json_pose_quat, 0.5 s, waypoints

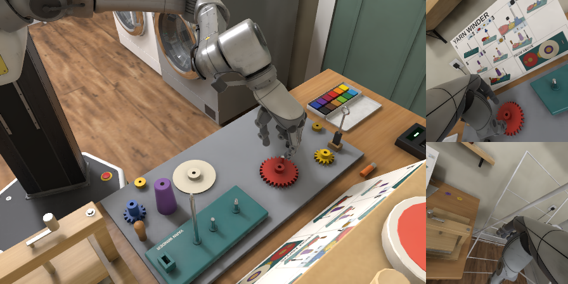R 562 7 291, 0 0 -100, 100 0 0, 104, tips 9 -10 133, 25 112 135, 7 113 135, -11 113 131. L 482 667 96, -1 0 -100, -82 -58 0, 24, tips 14 -22 134, 17 -78 136, 7 -47 80, -11 -43 71. Camera 961 406 651, -68 17 -71, 27 96 -3
{"right": {"position": [0.562, 0.007, 0.291], "rotation": [0.000, 0.707, 0.707, -0.001], "gripper": 0.104, "thumb": [0.009, -0.010, 0.133], "index": [0.025, 0.112, 0.135], "middle": [0.007, 0.113, 0.135], "ring": [-0.011, 0.113, 0.131]}, "left": {"position": [0.482, 0.667, 0.096], "rotation": [0.001, 0.888, -0.461, -0.002], "gripper": 0.024, "thumb": [0.014, -0.022, 0.134], "index": [0.017, -0.078, 0.136], "middle": [0.007, -0.047, 0.080], "ring": [-0.011, -0.043, 0.071]}}

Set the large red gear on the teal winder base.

{"left": {"position": [0.489, 0.675, 0.067], "rotation": [-0.001, 0.907, -0.421, 0.001], "thumb": [0.014, -0.023, 0.134], "ring": [-0.010, -0.043, 0.071]}}
